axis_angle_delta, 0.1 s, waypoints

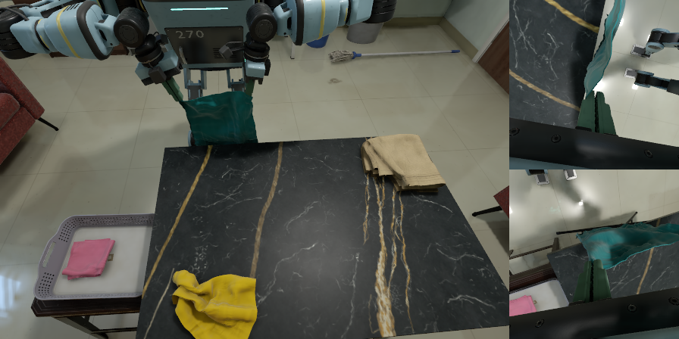R 385 -77 949, 6 32 -95, -2 95 32, 2. L 387 133 945, 7 -17 -98, -100 -1 -7, 2. Base. Camera 1043 102 1471, -58 5 -81, 7 100 1

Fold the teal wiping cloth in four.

right position: 2.5 -0.2 -1.0; rotation: 0.12 -0.99 0.04 1.2; gripper: 0.1
left position: 2.5 0.3 -1.0; rotation: -0.17 -0.98 0.05 0.5; gripper: 0.0
base: 0.0 0.0 0.0
